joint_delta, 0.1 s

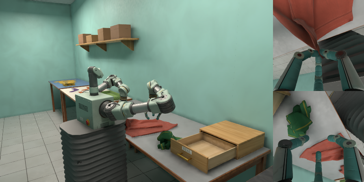R joints 121 66 -95 132 -104 111 108, 349 -276 210, 9 11 -99, -21 97 9, 59, tips 0 -38 146, 32 19 147, -32 19 147. L joints 110 18 -96 130 -99 99 -13, 299 54 138, -7 9 -99, -3 -100 -9, 0, tips 0 11 143, 4 -4 141, -5 -3 141. Torso joints 279. Base. Camera -641 -1302 691, 62 76 -20, 77 -64 -3

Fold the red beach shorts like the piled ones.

R500500500500500500500501t500500500i500501500m500500500 L479429475461475479417526t500475483i474517475m526515476 B500500500
